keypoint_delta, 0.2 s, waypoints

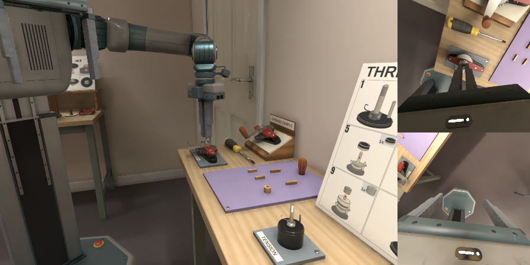R -272 3 477, 0 100 0, -65 0 -76, 128. L 18 213 780, -1 100 0, 67 1 -75, 9. Base. Camera 289, -1 26 97, 100 4 0

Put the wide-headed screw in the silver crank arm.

R500500500500500501500500501 L500505501493499507505499493 B500500500
